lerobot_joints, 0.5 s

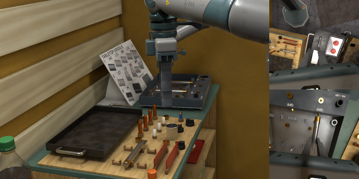R joints 81 85 -100 108 -97 72 -138, 450 -563 927, 0 0 -100, 31 95 0, 21. L joints 113 56 -97 110 106 -97 54, 542 328 1199, 0 0 -100, 0 100 0, 28. Torso joints 793. Base. Camera 628 1234 1528, -1 -95 -31, -100 3 -6
{"right_j1.pos": 81.3, "right_j2.pos": 84.7, "right_j3.pos": -99.9, "right_j4.pos": 107.6, "right_j5.pos": -96.8, "right_j6.pos": 72.3, "right_j7.pos": -138.0, "right_grip.pos": 17, "left_j1.pos": 113.2, "left_j2.pos": 56.2, "left_j3.pos": -97.2, "left_j4.pos": 109.8, "left_j5.pos": 105.9, "left_j6.pos": -97.1, "left_j7.pos": 53.7, "left_grip.pos": 22, "t1.pos": 792.9, "forward.pos": 0.0, "left.pos": 0.0, "turn_left.pos": 0.0}

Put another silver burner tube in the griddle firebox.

{"right_j1.pos": 81.2, "right_j2.pos": 84.5, "right_j3.pos": -99.8, "right_j4.pos": 107.7, "right_j5.pos": -96.9, "right_j6.pos": 72.3, "right_j7.pos": -137.8, "right_grip.pos": 0, "left_j1.pos": 113.2, "left_j2.pos": 56.2, "left_j3.pos": -97.2, "left_j4.pos": 109.7, "left_j5.pos": 105.9, "left_j6.pos": -97.1, "left_j7.pos": 53.7, "left_grip.pos": 22, "t1.pos": 792.9, "forward.pos": -0.1, "left.pos": -0.1, "turn_left.pos": 0.0}
